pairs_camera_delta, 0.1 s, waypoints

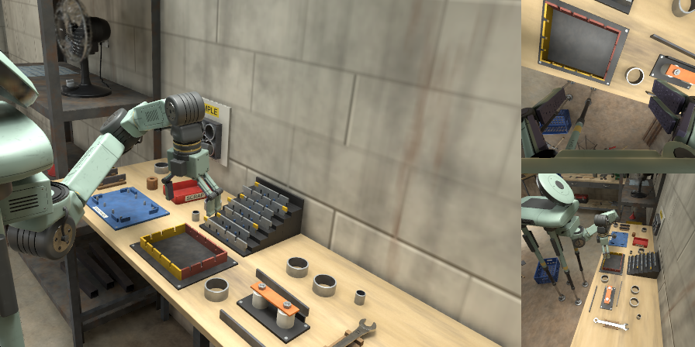R -169 78 1085, -1 90 43, 87 22 -44, 120. Camera 697, 7 -93 -37

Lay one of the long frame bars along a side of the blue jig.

grip=-40
